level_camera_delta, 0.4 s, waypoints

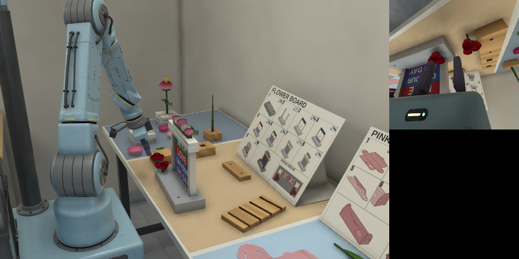R -169 555 1278, 30 95 8, -19 -2 98, 38. Base. Camera 663, 0 36 93, 100 1 0

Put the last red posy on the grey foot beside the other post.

R488498528499445499500 B500500500
